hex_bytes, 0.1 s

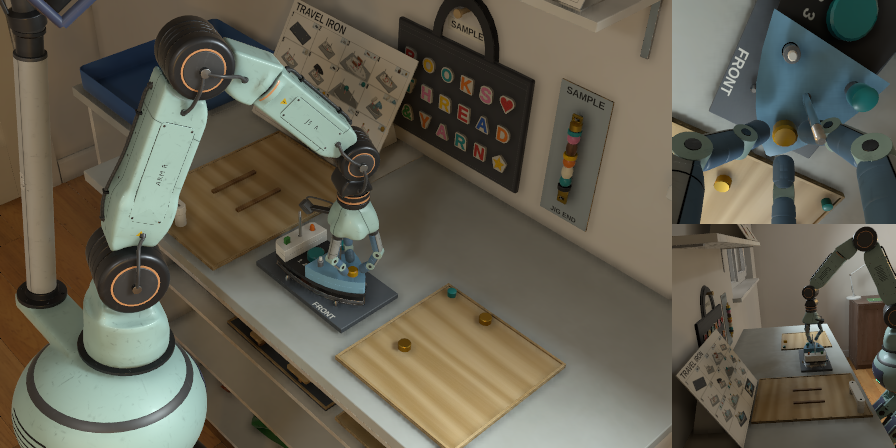R 37 1162 1346, 1 100 1, 74 -1 67, 26, tips 0 -21 147, 18 11 147, -18 10 147. Base. Camera 1261, 0 62 78, 100 0 0

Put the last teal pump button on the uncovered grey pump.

8017FE7E6800800800D1C800800800800800800800800800800800800
